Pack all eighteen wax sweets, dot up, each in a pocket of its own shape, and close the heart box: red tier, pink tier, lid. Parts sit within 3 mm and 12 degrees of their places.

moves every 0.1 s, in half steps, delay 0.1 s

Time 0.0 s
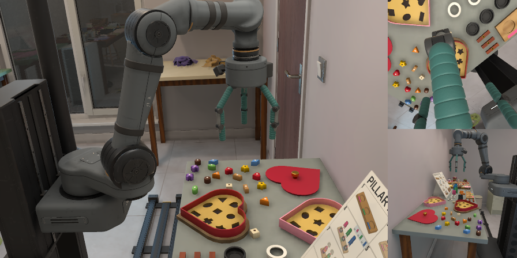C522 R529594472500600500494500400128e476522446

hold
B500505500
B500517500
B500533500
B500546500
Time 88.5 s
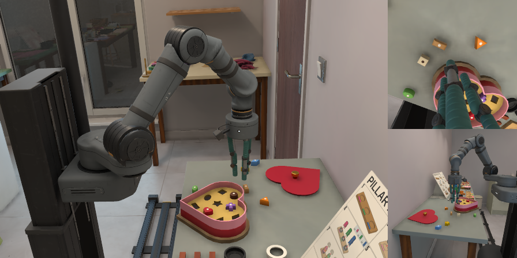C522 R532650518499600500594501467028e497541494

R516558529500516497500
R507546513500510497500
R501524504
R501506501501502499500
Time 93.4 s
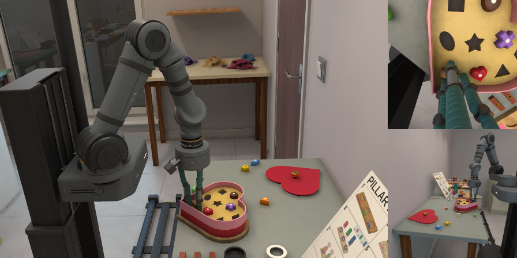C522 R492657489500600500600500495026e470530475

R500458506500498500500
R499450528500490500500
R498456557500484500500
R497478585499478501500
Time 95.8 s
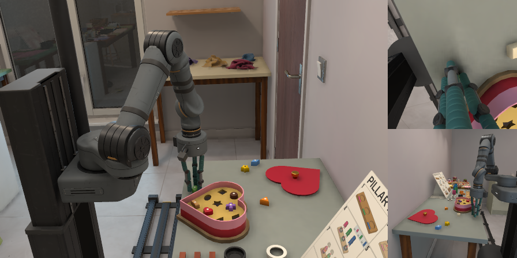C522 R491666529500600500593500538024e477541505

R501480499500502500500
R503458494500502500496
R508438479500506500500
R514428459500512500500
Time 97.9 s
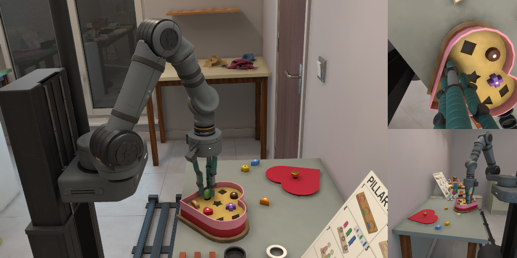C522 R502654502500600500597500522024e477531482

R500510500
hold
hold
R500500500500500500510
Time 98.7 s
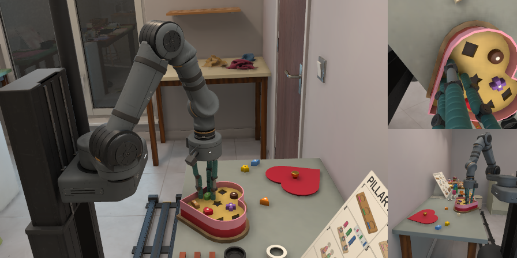C522 R502657502500600500597500522031e478532483

R500466500
R505442506
R514428517499502501500
R528442539499506501500
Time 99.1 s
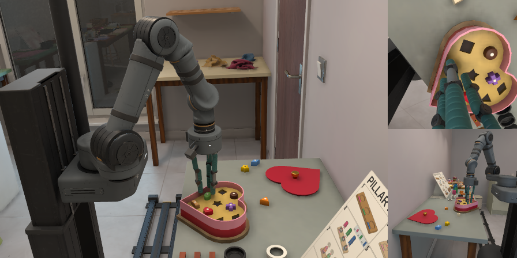C522 R502647503500600500597500522031e473527479

R546478567500510500500
R557514581500512500505e548534557
R558536582500512500500e562544568
R550552571500512500500e562546568
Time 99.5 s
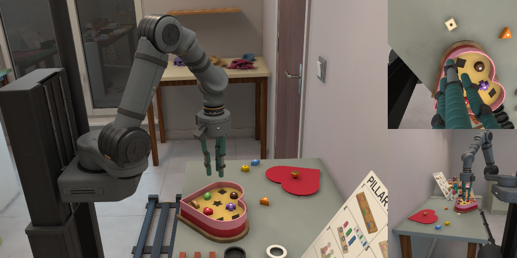C522 R513644517500600500599500515034e483532490

R545566562501512499500e555552564
R534570545501510499500
R518560522501508499500
R505540509
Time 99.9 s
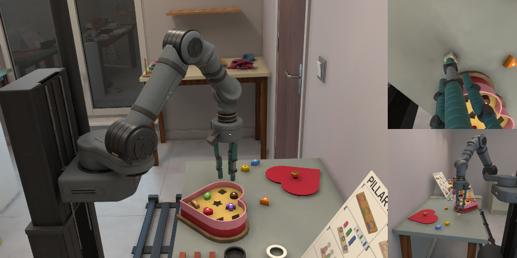C522 R521658529499600499600501507036e493543502

R501516501
hold
R500500500
hold
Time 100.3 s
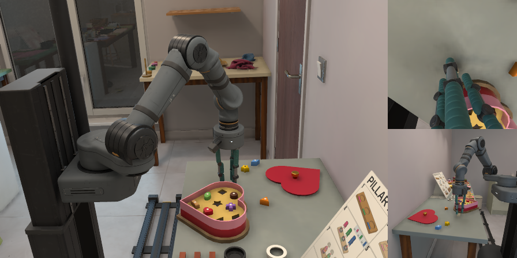C522 R522662529499600500600501506036e494544502

R500508500
R500520500
R501524499499500499500
R501518499
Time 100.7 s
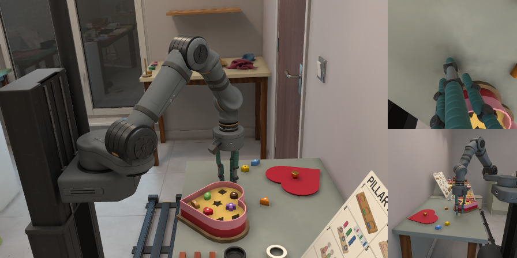C522 R522664529500600500600500506036e495546503

R500510500500500500487
hold
R500500500500502500500
hold
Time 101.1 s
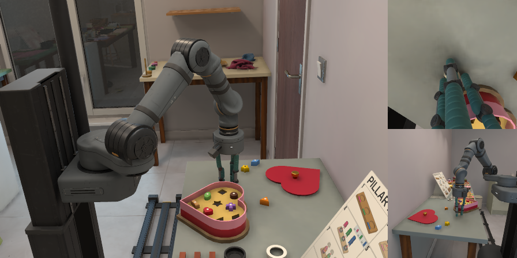C522 R522666529500600499600500506027e495547504

R500488500500504500500
R500470500500506500500
R497456497500514500496
R496450493500526500500
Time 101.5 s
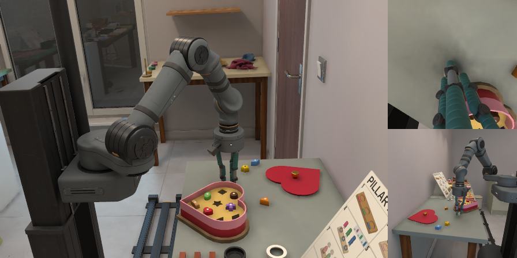C522 R522663529500600499600500503025e494545503

R495448486500532500500
R494452479500534500500
R490456471500534500500
R487462466500534500500
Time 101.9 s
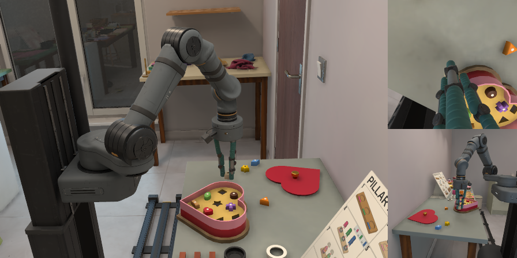C522 R520651525501600500597499477025e488536495

R487470460500534503500
R486478456500536503500
R483490450499536501500
R482500451500534500500e477494467
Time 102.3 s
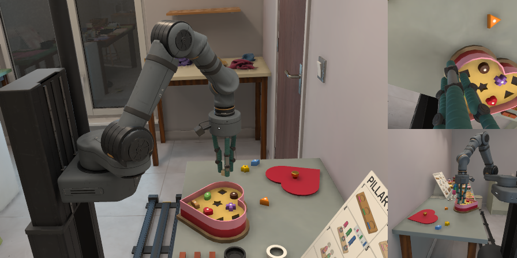C522 R517645516500600500587500451025e483532487

R486512459500530500500e484504474
R491526470500524500500
R495526483499516501500
R499514496
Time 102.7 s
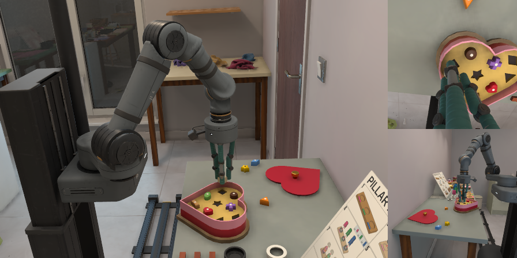C522 R514648508500600500576500435025e481533483

hold
R500500500
R500500500501500499500
hold
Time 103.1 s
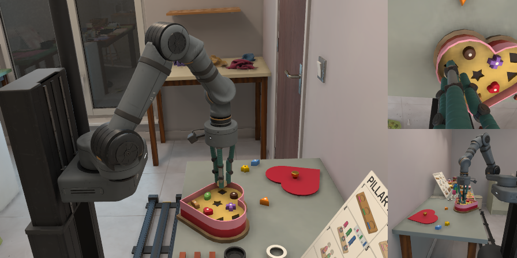C522 R514649507500600500574500433025e482533484

hold
R499510499500498500500
R499522499499496501500
R500526500
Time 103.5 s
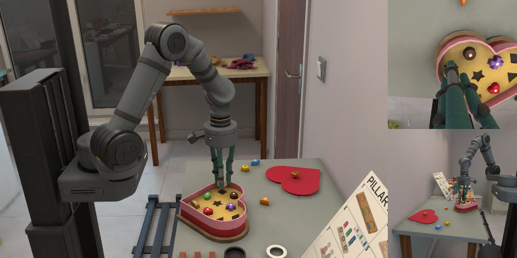C522 R514650507500600500575500434025e482534484

R501522501
R500520500
R499516499
R500510500
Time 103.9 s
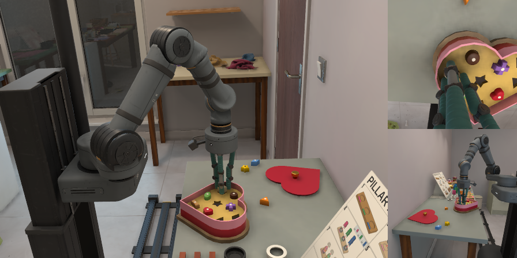C522 R514656507499600500576500434025e485537486

hold
hold
hold
R500500500500500500510
R499500499500500500508
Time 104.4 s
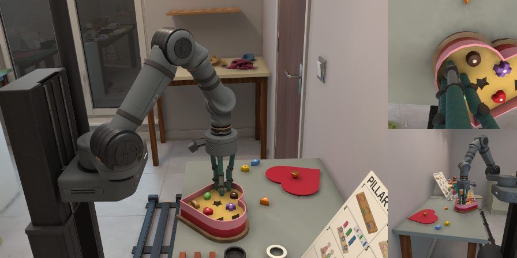C522 R514657508500600500576500434025e485537486

hold
hold
R501488501
R501466501
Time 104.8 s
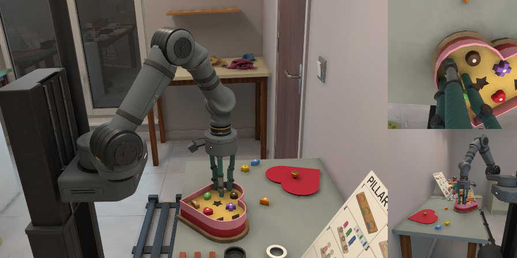C522 R514656507499600500575500434033e484536486

R503442506
R505426514
R517436539500502500500
R533468570
